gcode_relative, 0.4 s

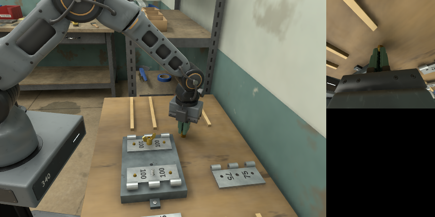R 524 198 885, 0 1 -100, 95 -30 0, 4. Base. Camera 506 -398 1319, -8 85 -52, 99 11 3

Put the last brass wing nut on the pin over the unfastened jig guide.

G91 G1 X0.0 Y0.2 Z7.8 A0.0 B0.0 C0.0 S0.3
